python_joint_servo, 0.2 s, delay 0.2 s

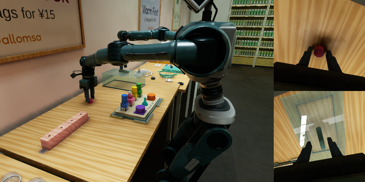R joints 93 49 -93 91 -88 89 -129, 507 -270 993, 1 0 -100, -17 -98 0, 46. L joints 87 0 -112 40 -76 74 -144, 598 52 876, 0 2 -100, -5 -100 -2, 41. Torso joints 416. Base. Camera 105 875 1283, 24 -90 -36, -97 -26 1
right.servo_j([1.627, 0.864, -1.619, 1.581, -1.539, 1.561, -2.251])
right.gripper.move(0.046)
left.servo_j([1.510, 0.000, -1.954, 0.694, -1.329, 1.295, -2.515])
left.gripper.move(0.041)
torso.move(0.416)
base.move(0.000, 0.000, 0.000)

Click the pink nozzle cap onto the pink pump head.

left.servo_j([1.494, -0.007, -1.956, 0.677, -1.334, 1.284, -2.522])
